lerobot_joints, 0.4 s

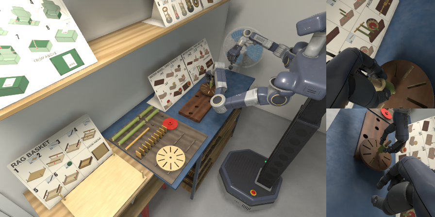R joints 63 78 -68 82 106 -90 -56, 483 -284 222, 0 0 -100, 26 97 0, 5, tips 15 32 125, 16 61 125, 6 44 74, -10 40 66, -22 39 60. L joints 14 64 -69 80 54 -65 14, 543 -64 135, -2 -6 -100, -70 71 -3, 19, tips 15 -28 124, 21 -60 126, 4 -64 125, -13 -55 122, -28 -57 109. Torso joints 623. Base. Camera 80 1151 990, 46 -58 -67, -79 -61 -2
{"right_j1.pos": 63.3, "right_j2.pos": 78.1, "right_j3.pos": -67.7, "right_j4.pos": 81.6, "right_j5.pos": 106.1, "right_j6.pos": -89.8, "right_j7.pos": -56.1, "right_grip.pos": 5, "right_thumb_x.pos": 14.7, "right_thumb_y.pos": 32.2, "right_thumb_z.pos": 124.5, "right_index_x.pos": 15.5, "right_index_y.pos": 60.6, "right_index_z.pos": 125.2, "right_middle_x.pos": 6.2, "right_middle_y.pos": 43.9, "right_middle_z.pos": 74.4, "right_ring_x.pos": -9.8, "right_ring_y.pos": 40.2, "right_ring_z.pos": 66.0, "right_little_x.pos": -21.6, "right_little_y.pos": 38.9, "right_little_z.pos": 59.5, "left_j1.pos": 14.3, "left_j2.pos": 64.2, "left_j3.pos": -69.3, "left_j4.pos": 80.4, "left_j5.pos": 54.5, "left_j6.pos": -65.2, "left_j7.pos": 13.9, "left_grip.pos": 19, "left_thumb_x.pos": 14.8, "left_thumb_y.pos": -28.2, "left_thumb_z.pos": 124.3, "left_index_x.pos": 20.7, "left_index_y.pos": -59.9, "left_index_z.pos": 126.2, "left_middle_x.pos": 4.2, "left_middle_y.pos": -63.5, "left_middle_z.pos": 125.4, "left_ring_x.pos": -12.6, "left_ring_y.pos": -54.8, "left_ring_z.pos": 121.7, "left_little_x.pos": -28.0, "left_little_y.pos": -57.0, "left_little_z.pos": 109.3, "t1.pos": 622.7, "forward.pos": 0.0, "left.pos": 0.0, "turn_left.pos": 0.0}

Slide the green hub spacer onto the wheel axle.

{"right_j1.pos": 63.2, "right_j2.pos": 78.2, "right_j3.pos": -67.6, "right_j4.pos": 81.6, "right_j5.pos": 106.2, "right_j6.pos": -89.9, "right_j7.pos": -56.1, "right_grip.pos": 6, "right_thumb_x.pos": 14.5, "right_thumb_y.pos": 32.5, "right_thumb_z.pos": 124.7, "right_index_x.pos": 15.3, "right_index_y.pos": 61.2, "right_index_z.pos": 125.3, "right_middle_x.pos": 6.1, "right_middle_y.pos": 43.8, "right_middle_z.pos": 74.6, "right_ring_x.pos": -9.9, "right_ring_y.pos": 40.6, "right_ring_z.pos": 65.9, "right_little_x.pos": -21.4, "right_little_y.pos": 38.9, "right_little_z.pos": 59.6, "left_j1.pos": 14.6, "left_j2.pos": 61.5, "left_j3.pos": -70.5, "left_j4.pos": 79.3, "left_j5.pos": 52.6, "left_j6.pos": -62.6, "left_j7.pos": 13.0, "left_grip.pos": 4, "left_thumb_x.pos": 14.1, "left_thumb_y.pos": -37.3, "left_thumb_z.pos": 122.3, "left_index_x.pos": 20.2, "left_index_y.pos": -54.4, "left_index_z.pos": 124.7, "left_middle_x.pos": 3.8, "left_middle_y.pos": -59.9, "left_middle_z.pos": 124.5, "left_ring_x.pos": -12.6, "left_ring_y.pos": -55.4, "left_ring_z.pos": 121.6, "left_little_x.pos": -28.0, "left_little_y.pos": -57.0, "left_little_z.pos": 109.3, "t1.pos": 622.2, "forward.pos": 0.0, "left.pos": -0.1, "turn_left.pos": 0.0}
